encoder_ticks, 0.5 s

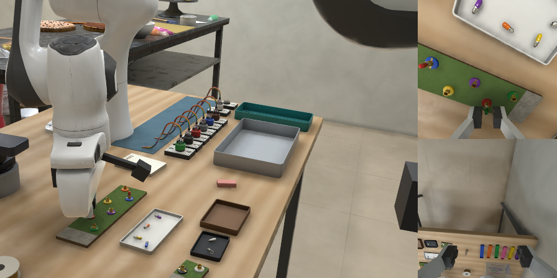R joints 0 20 0 105 0 55 0, 694 -360 241, 0 0 -100, 0 -100 0, 80. L joints 78 22 -9 148 1 10 -93, 227 -37 30, 5 2 -100, 32 -95 0, 14. Camera 575 -658 444, -21 90 -37, 97 25 7
2049,2275,2047,3248,2048,2669,2048,80,2940,2293,1943,3736,2064,2164,988,14

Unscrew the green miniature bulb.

2049,2276,2047,3247,2048,2670,2048,80,2723,2292,2097,3747,1848,2126,384,14
